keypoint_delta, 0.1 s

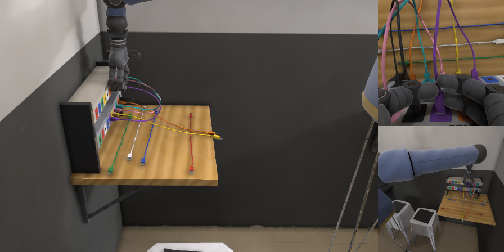R -272 498 1264, -4 100 5, -15 5 -99, 2, tips 0 -16 159, 15 3 160, -15 14 161. Base. Camera 1557, 0 47 88, 100 -1 0

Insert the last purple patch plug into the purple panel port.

R498500499499499496501499505t500512493i500491495m500487493 B500500500
